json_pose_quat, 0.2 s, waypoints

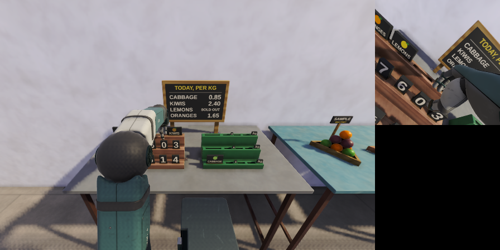R 77 -626 187, 0 -10 -99, 0 -99 10, 32, tips 15 23 124, 24 70 125, 6 70 125. Base. Head -90 28. Camera -60 82 630, 0 -88 -47, -100 0 0
{"arm": {"position": [0.077, -0.626, 0.187], "rotation": [0.052, 0.999, 0.002, 0.000], "gripper": 0.032, "thumb": [0.015, 0.023, 0.124], "index": [0.024, 0.070, 0.125], "middle": [0.006, 0.070, 0.125]}, "base": [0.000, 0.000, 0.000], "head": [-1.572, 0.490]}

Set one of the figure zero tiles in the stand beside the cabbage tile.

{"arm": {"position": [0.079, -0.631, 0.162], "rotation": [0.052, 0.999, 0.001, -0.001], "gripper": 0.023, "thumb": [0.015, 0.028, 0.124], "index": [0.024, 0.065, 0.125], "middle": [0.006, 0.066, 0.125]}}
